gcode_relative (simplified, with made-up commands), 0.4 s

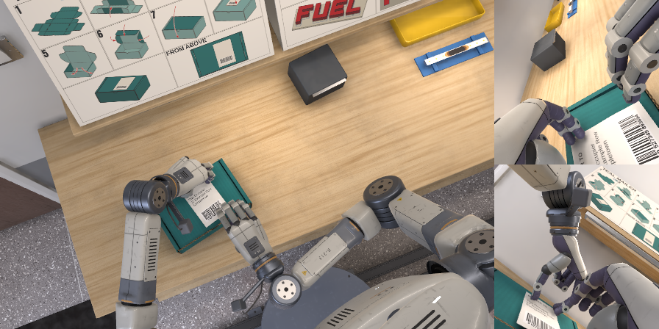R 427 102 123, 73 1 -68, 68 1 73, 39, tips 15 20 125, 21 74 126, 4 73 125, -12 73 122, -28 77 110. L 542 118 90, 1 -1 -100, -19 98 -1, 39, tips 15 -21 124, 24 -74 125, 6 -75 125, -10 -40 66, -21 -39 59. Base. Camera 253 139 1332, 21 -12 -97, -54 -84 -1

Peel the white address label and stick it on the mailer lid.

T1 G91 G1 X12.9 Y-72.7 Z12.4 A-0.7 B4.3 C3.1 S59.5
T1 M100 (index) 0.3 0.0 1.1
T1 M100 (middle) 0.0 5.2 0.1
T1 M100 (ring) 0.0 5.7 -0.6
T1 M100 (little) 1.4 2.3 0.3
T2 G91 G1 X-33.1 Y0.1 Z12.8 A0.0 B0.0 C0.0 S43.1
T2 M100 (thumb) 0.5 1.4 0.0
